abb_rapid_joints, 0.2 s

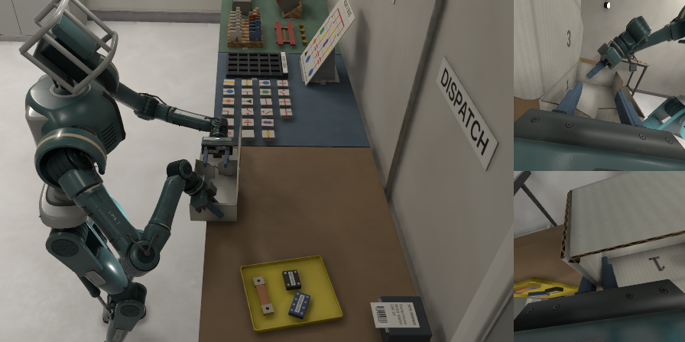R joints 41 40 -61 125 -157 96 -108, 447 -156 942, 56 -7 -82, 13 99 0, 11. L joints 30 30 -39 81 -51 71 -89, 446 42 980, -13 -99 -2, -99 13 0, 60. Torso joints 454. Base. Camera 387 -1314 2125, 11 75 -66, 99 -12 3
T_ROB_R: MoveAbsJ [41.1,39.7,-60.8,125.1,-157.4,95.8,-107.7], vmax, fine, tool0;
T_ROB_R: g_MoveTo 11.0;
T_ROB_L: MoveAbsJ [30.2,30.0,-38.8,80.8,-50.8,70.5,-89.4], vmax, fine, tool0;
T_ROB_L: g_MoveTo 59.6;
Set_torso [453.8];
Set_base [0.0,0.0,0.0];

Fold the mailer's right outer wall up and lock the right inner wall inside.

T_ROB_R: MoveAbsJ [41.7,39.7,-60.8,125.3,-156.7,95.8,-107.5], vmax, fine, tool0;
T_ROB_R: g_MoveTo 6.6;
T_ROB_L: MoveAbsJ [30.1,29.7,-39.1,79.6,-51.1,71.0,-90.2], vmax, fine, tool0;
T_ROB_L: g_MoveTo 60.1;
Set_torso [452.8];
Set_base [0.1,0.2,0.0];
